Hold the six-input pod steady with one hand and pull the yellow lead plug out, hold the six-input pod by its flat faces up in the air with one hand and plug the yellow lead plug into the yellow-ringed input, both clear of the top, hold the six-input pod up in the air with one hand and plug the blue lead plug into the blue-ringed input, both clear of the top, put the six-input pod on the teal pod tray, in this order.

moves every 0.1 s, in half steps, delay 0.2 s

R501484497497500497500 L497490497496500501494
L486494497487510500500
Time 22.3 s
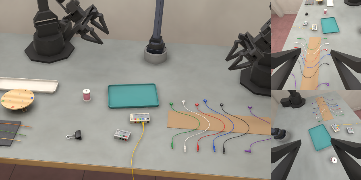C537 R472692590563577491475509404066 L577692552430571499503504600066

L468500493474524499500
R503484497 L443508491456544495500
L422512486440562492500
L409516484428574490500
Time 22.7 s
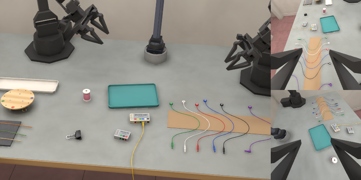C537 R472692590563578492475510404066 L575693552431572499510510599060

L405520484424580490500
L403524485424582490500
L403526485426584489500
L403526485428586488500
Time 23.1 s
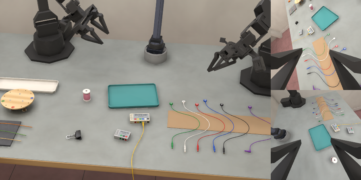C537 R472692590563578492475510404066 L562698550435576500549542577060

L401526485428588490500
L399526486430588489500
L398526489433588491500
L398530489433590491500
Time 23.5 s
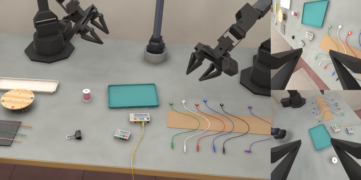C537 R472692590563578492475510404066 L548705549441581500579557524060

L398534489435592490500
L402536489436594489500
L407538490439594490500
L409542489439596490500
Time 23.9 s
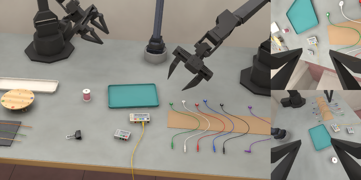C537 R472692590563578492475510404066 L531714548448586499577546455060

L410546488442596492500
L412550487443598491500
L415554489445598490500
L426548489455582493500
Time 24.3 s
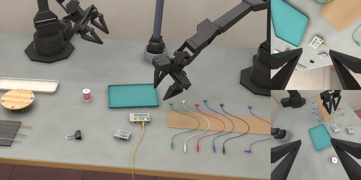C537 R472692590563578492475510404066 L520722547454589499547523415060

L440540492469556497500
L455524493
L466508493491512503500
L474494493
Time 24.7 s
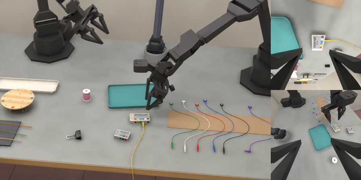C537 R472692590563578492475510404066 L511733546459591499507501400060

L481486494
hold
hold
hold
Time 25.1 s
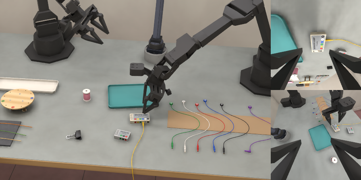C537 R472692590563578492475510404066 L509736545459591498504500400060

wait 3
L481490483500498506500
L474502471504494505500
L467516469506490504500
L466522472507490506500
L465520485507492506500
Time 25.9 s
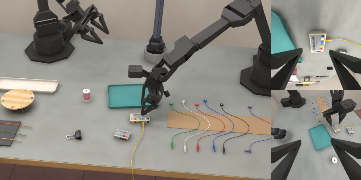C537 R472692590563577492475510404066 L507738544459591500505502400060

L463514499
L468506499502496506500
L472498500
L477490500500498506500
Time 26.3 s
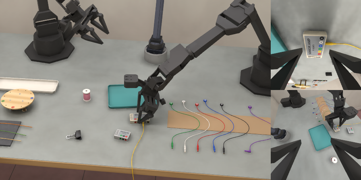C537 R472692590563577492475510404066 L504745543459591502509506401060

hold
hold
L486478497498500505460
L486478497498500505460
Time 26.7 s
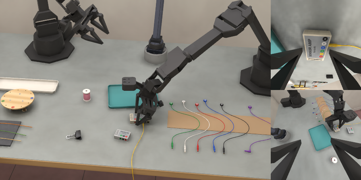C537 R472692590563577492475510404066 L502747543459591503510507401060

L486478497498500505460
L487478494498498505460
L487478494496498506460
hold
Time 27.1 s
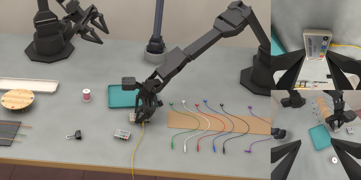C537 R472692590563577492475510404066 L502747543459591503509508401040

hold
L488478496498500505500
hold
hold
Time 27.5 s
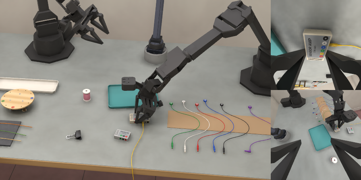C537 R472692590563577492475510404066 L502747543459591502510507401039

hold
hold
R500490487498508490472 L488468496
R499494475501516480500 L490458495
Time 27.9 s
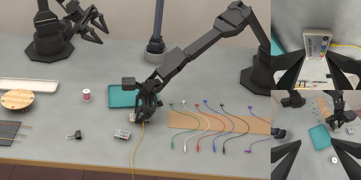C537 R472692590563577492475510404066 L502747543459591503510507401039

R499504462505528468500 L490442497
R502510452509534460500 L490422497495500508500
R510512447513538455500 L489394500482508515500
R516510445516538451500 L485366506468518524500
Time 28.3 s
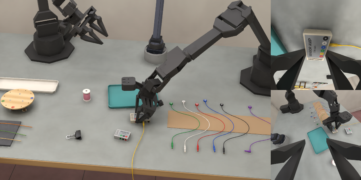C537 R472692587569571487468514406043 L503747544461592504510508401039

R525508446518536451500 L487356516457526529500
R530508448520536450500 L489358528450528531500
R536506453522534449500 L493362534447530530500
R542504457523530447500 L497362537445528531500
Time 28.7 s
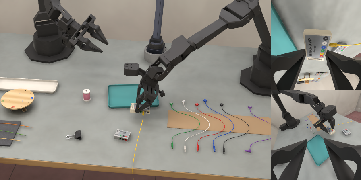C537 R475695579582554478457532416038 L502734544454589495501495400039

R546502464523528447500 L500366540445528529500
R552502468524524444500 L503368544442526528500
R555502471524522444500 L509374552441524526500
R554502474523518447500 L513380557442522523500
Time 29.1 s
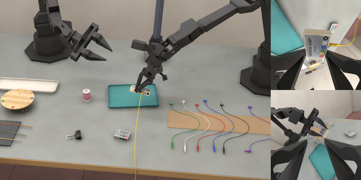C537 R481697572589533470456553428038 L503719550442579480488468406039

R548496474516514458500 L512396555449520519500
R540490477 L510412545456518514500
R530484483501504485500 L507432531468512512500
R522476485 L505444519478508510500
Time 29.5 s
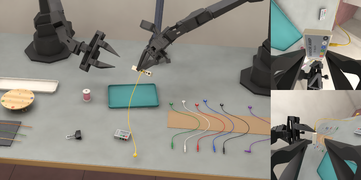C537 R489699568592515464465572440038 L505706558433566467483443420039

L502454512
L500460506492504507500
hold
hold
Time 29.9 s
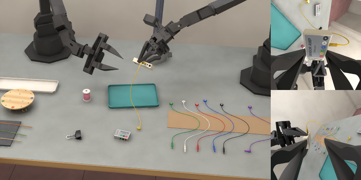C537 R491700566592512463466574441038 L506703561430562463480434427039

hold
hold
hold
hold
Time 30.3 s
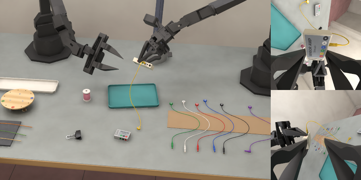C537 R491700566592512463466574441038 L506703561430562463480434428039

hold
hold
hold
hold
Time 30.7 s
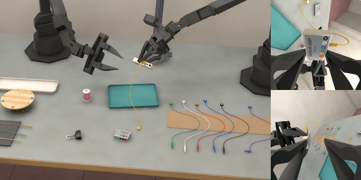C537 R491700566592512463466574441038 L506703561430562463480434428039

hold
R519476523
R536474544492502496500
R560478548490502497500
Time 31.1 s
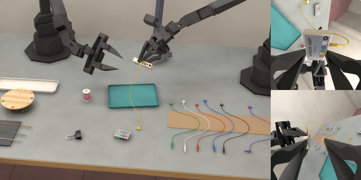C537 R491700566592512462466574441038 L506703561430562463480434428039

R581480534 L498464505
R588482506492502495500
R587486481492502495500
R577484472
